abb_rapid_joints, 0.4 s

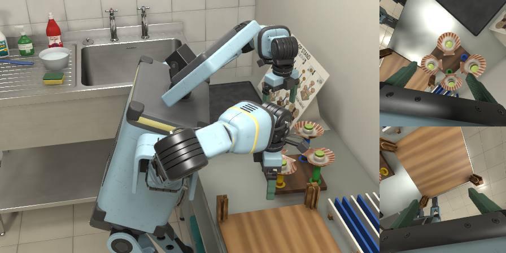R joints 12 134 31 124 136 -79 46, 333 -274 1190, 0 0 -100, 0 -100 0, 110. L joints 135 32 -84 104 116 -103 21, 413 122 1201, 0 -1 -100, 82 57 0, 110. Torso joints 458. Base. Camera 154 -1362 2092, -3 83 -55, 100 2 -1
T_ROB_R: MoveAbsJ [12.0,134.4,31.4,124.4,136.4,-79.4,45.7], vmax, fine, tool0;
T_ROB_R: g_MoveTo 110.0;
T_ROB_L: MoveAbsJ [135.5,32.1,-83.9,103.6,116.1,-102.8,20.8], vmax, fine, tool0;
T_ROB_L: g_MoveTo 109.7;
Set_torso [458.1];
Set_base [0.0,0.0,0.0];

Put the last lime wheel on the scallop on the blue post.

Stop;
